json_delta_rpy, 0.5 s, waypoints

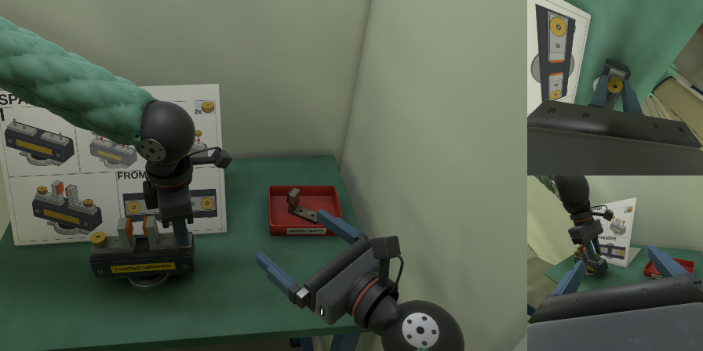R 551 -247 1076, 66 75 -7, 75 -66 4, 110. L 608 -47 991, 0 0 -100, -92 -39 0, 25. Camera 160 -253 1539, 74 10 -66, 15 -99 2

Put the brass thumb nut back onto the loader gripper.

{"right": {"position": {"x": 0.1, "y": -0.1, "z": 0.0}}, "left": {"position": {"x": 0.1, "y": -0.4, "z": -2.5}, "rotation": {"roll": 0.0, "pitch": 0.1, "yaw": -1.3}, "grip": 0.36}}
